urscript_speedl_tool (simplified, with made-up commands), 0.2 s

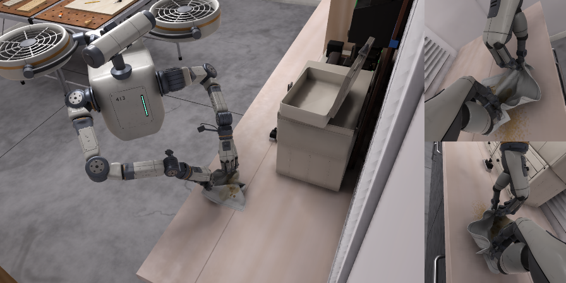R -135 1145 937, 6 100 2, 92 -6 40, 0, tips 17 50 120, 21 60 126, 4 55 124, -12 53 122, -28 55 109. L -42 1146 1017, 0 100 -7, -6 7 100, 0, tips 16 -46 121, 21 -60 125, 3 -58 125, -12 -54 122, -28 -55 109. Camera 1207, -6 69 72, 100 9 0

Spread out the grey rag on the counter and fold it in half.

right: speedl(in_tool([-0.039, -0.077, -0.062, 0.00, -0.02, 0.26]), a=5)
right: rq_move(255)
right: set_thumb([0.000, 0.000, 0.000])
right: set_index([0.000, 0.000, 0.000])
right: set_middle([0.000, 0.000, 0.000])
right: set_ring([0.000, 0.000, 0.000])
right: set_little([0.000, 0.000, 0.000])
left: speedl(in_tool([0.036, -0.068, -0.056, -0.11, -0.01, 0.15]), a=5)
left: rq_move(255)
left: set_thumb([0.000, 0.000, 0.000])
left: set_index([0.000, 0.000, 0.000])
left: set_middle([0.000, 0.000, 0.000])
left: set_ring([0.000, 0.000, 0.000])
left: set_little([0.000, 0.000, 0.000])
